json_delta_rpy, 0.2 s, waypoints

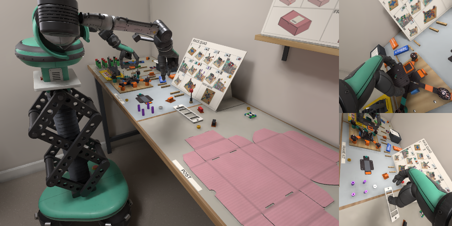R 387 -367 185, 1 0 -100, 65 76 1, 44, tips 15 17 124, 23 76 126, 6 76 125, -10 40 66, -21 39 60. L 376 67 121, 3 3 -100, -100 3 -3, 71, tips 15 -4 124, 24 -90 125, 6 -90 125, -10 -43 56, -22 -42 51. Base. Camera -44 -1193 494, 42 78 -47, 88 -48 -1

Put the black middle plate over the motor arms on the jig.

{"right": {"position": {"x": -0.2, "y": 0.8, "z": 0.6}, "rotation": {"roll": -0.1, "pitch": 0.1, "yaw": -0.3}, "thumb": {"thumb_x": 0.1, "thumb_y": 0.1, "thumb_z": 0.0}, "ring": {"ring_x": -0.1, "ring_y": 0.4, "ring_z": -0.5}, "little": {"little_x": 0.3, "little_y": -0.1, "little_z": -0.1}}, "left": {"position": {"x": -1.4, "y": -1.4, "z": -18.0}, "rotation": {"roll": 0.2, "pitch": 0.2, "yaw": 0.4}, "grip": 0.59, "thumb": {"thumb_x": -0.1, "thumb_y": -13.0, "thumb_z": 0.0}, "index": {"index_x": -0.5, "index_y": 5.1, "index_z": 0.2}, "middle": {"middle_x": -0.2, "middle_y": 7.1, "middle_z": -0.8}, "ring": {"ring_x": -0.1, "ring_y": -0.3, "ring_z": -0.2}, "little": {"little_x": 0.4, "little_y": 0.0, "little_z": 0.0}}, "base": {"forward": 0.1, "left": 0.1, "turn_left": 0.0}}
